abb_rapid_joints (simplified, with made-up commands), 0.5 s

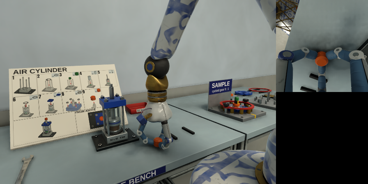R joints 4 24 14 131 -13 27 26, 394 53 857, 0 0 -100, 100 -9 0, 22, tips 0 -20 132, 16 9 132, -16 9 132. Torso joints 528. Base. Camera 25 334 1126, 85 -49 -20, -51 -86 -4
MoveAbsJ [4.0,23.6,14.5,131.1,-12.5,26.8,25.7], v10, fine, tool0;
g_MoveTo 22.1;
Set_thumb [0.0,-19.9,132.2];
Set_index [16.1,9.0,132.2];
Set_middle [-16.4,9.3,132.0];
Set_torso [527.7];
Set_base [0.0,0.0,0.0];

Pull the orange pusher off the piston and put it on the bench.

MoveAbsJ [3.3,24.6,13.8,131.3,-13.1,25.3,26.4], v20, fine, tool0;
g_MoveTo 26.1;
Set_thumb [0.0,-22.9,132.3];
Set_index [18.1,10.1,131.9];
Set_middle [-18.0,10.4,131.8];
Set_base [0.1,0.2,0.0];
